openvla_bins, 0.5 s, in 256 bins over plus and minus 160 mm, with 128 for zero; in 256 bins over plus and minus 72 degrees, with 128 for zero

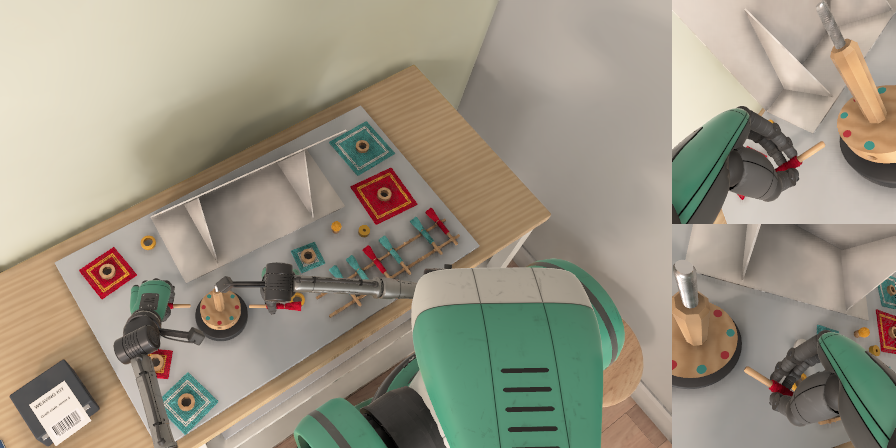R -136 172 1472, -5 71 70, -6 -71 71, 8, tips 15 34 124, 24 57 126, 6 57 125, -10 42 56, -22 41 51. L -359 170 1450, -9 28 96, 0 96 -28, 8, tips 15 -34 125, 24 -57 125, 6 -57 125, -10 -42 56, -22 -42 51. Base. Camera 2261, 8 -47 -88

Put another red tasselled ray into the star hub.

122 133 136 128 128 128 0 128 128 128 128 128 128 128 128 128 128 128 128 128 128 128 131 134 139 128 128 127 0 128 128 128 128 128 128 128 128 128 128 128 128 128 128 128 128 128 128
